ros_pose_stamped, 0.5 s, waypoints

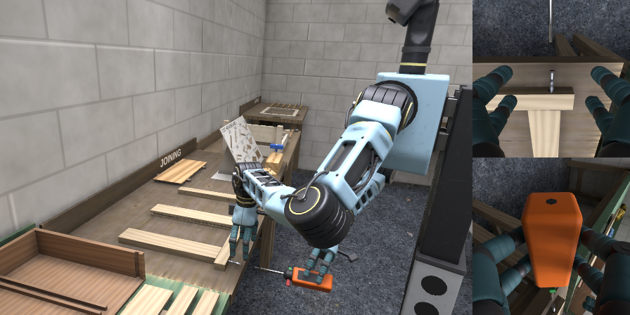R 172 213 789, 3 83 -55, -17 55 82, 34, tips 18 -25 130, 19 26 131, -19 26 130, -19 -25 130. L 366 277 858, 1 0 -100, -29 96 0, 79, tips 19 48 131, 19 -47 131, -19 -48 132, -19 48 131. Base. Camera -29 952 1376, 52 -80 -31, -83 -55 4
right_pose: {position: {x: 0.1719, y: 0.2134, z: 0.7891}, orientation: {x: -0.068, y: 0.878, z: 0.470, w: 0.054}}
right_gripper: {position: 0.0343}
right_thumb: {thumb_x: 0.0183, thumb_y: -0.0248, thumb_z: 0.1300}
right_index: {index_x: 0.0186, index_y: 0.0257, index_z: 0.1306}
right_middle: {middle_x: -0.0186, middle_y: 0.0259, middle_z: 0.1304}
right_ring: {ring_x: -0.0186, ring_y: -0.0245, ring_z: 0.1298}
left_pose: {position: {x: 0.3661, y: 0.2770, z: 0.8585}, orientation: {x: -0.147, y: 0.989, z: 0.001, w: 0.003}}
left_gripper: {position: 0.0793}
left_thumb: {thumb_x: 0.0188, thumb_y: 0.0482, thumb_z: 0.1309}
left_index: {index_x: 0.0186, index_y: -0.0473, index_z: 0.1312}
left_middle: {middle_x: -0.0186, middle_y: -0.0477, middle_z: 0.1315}
left_ring: {ring_x: -0.0186, ring_y: 0.0480, ring_z: 0.1309}
base: {forward: 0.0000, left: 0.0000, turn_left: 0.000}

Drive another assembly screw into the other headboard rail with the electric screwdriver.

right_pose: {position: {x: 0.2037, y: 0.2227, z: 0.7896}, orientation: {x: -0.068, y: 0.878, z: 0.470, w: 0.056}}
right_gripper: {position: 0.0195}
right_thumb: {thumb_x: 0.0183, thumb_y: 0.0133, thumb_z: 0.1117}
right_index: {index_x: 0.0196, index_y: -0.0290, index_z: 0.0847}
right_middle: {middle_x: -0.0186, middle_y: -0.0291, middle_z: 0.0874}
right_ring: {ring_x: -0.0186, ring_y: 0.0285, ring_z: 0.0818}
left_pose: {position: {x: 0.3662, y: 0.2770, z: 0.8590}, orientation: {x: -0.147, y: 0.989, z: 0.001, w: 0.002}}
left_gripper: {position: 0.0796}
left_thumb: {thumb_x: 0.0188, thumb_y: 0.0485, thumb_z: 0.1314}
left_index: {index_x: 0.0186, index_y: -0.0478, index_z: 0.1311}
left_middle: {middle_x: -0.0186, middle_y: -0.0482, middle_z: 0.1316}
left_ring: {ring_x: -0.0186, ring_y: 0.0483, ring_z: 0.1307}
base: {forward: 0.0000, left: -0.0001, turn_left: 0.000}
